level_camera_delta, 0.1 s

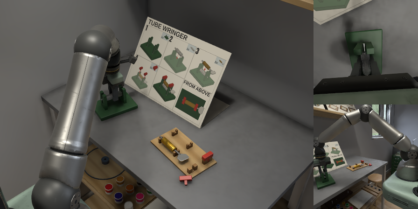R -173 903 1174, 0 100 0, 50 0 -87, 21. Camera 1823, 0 63 78, 100 0 0

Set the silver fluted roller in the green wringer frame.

R500514500500500500480
